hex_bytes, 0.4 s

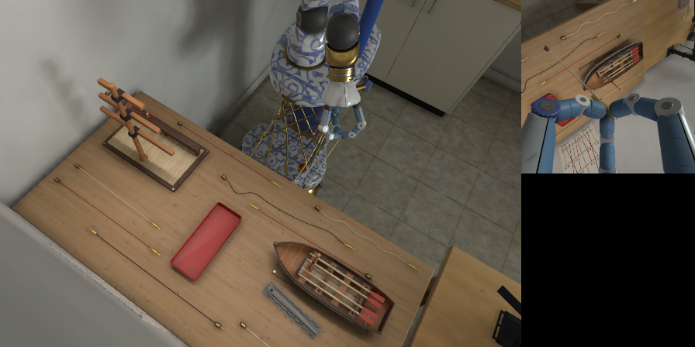R 239 760 509, 12 83 -55, 4 -56 -83, 6, tips 0 -12 131, 11 4 131, -10 4 131. Base. Camera 1152, 5 88 47, 100 -6 0

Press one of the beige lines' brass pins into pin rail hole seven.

7DB85C83F800800800FFF80080D803800800800800800800800800800
